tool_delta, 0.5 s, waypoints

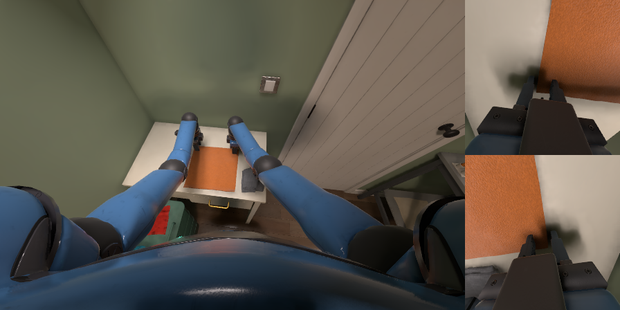R 14 784 531, 0 100 0, 9 0 100, 34. L -214 784 554, -1 100 -2, -10 -2 -100, 34. Base. Head 1 58. Camera 1649, 0 85 53, 100 0 0

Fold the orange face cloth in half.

R500492504500500500466 L500509506500500500466
